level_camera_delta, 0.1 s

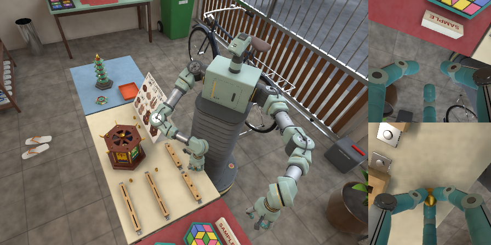R 152 1220 680, 0 100 0, 90 0 44, 9, tips 0 -11 145, 12 6 146, -11 6 146. L 374 936 299, 0 100 0, -98 0 19, 34, tips 0 25 147, 22 -13 147, -21 -13 147. Base. Camera 1241, 5 76 65, 100 -7 0

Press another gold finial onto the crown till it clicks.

R500500500500500500509t500522486i471483477m529483477 L500500500500500500501t500500500i500501501m500500500 B500500500
